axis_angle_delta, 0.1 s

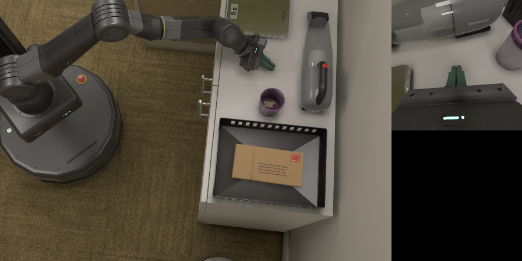R 553 700 16, 62 43 -66, 57 -82 0, 1. Camera 882 86 1457, -21 18 -96, 63 78 1

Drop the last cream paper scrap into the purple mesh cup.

position: 0.6 -0.6 1.9; rotation: -0.14 0.11 -0.98 0.3; gripper: 0.0
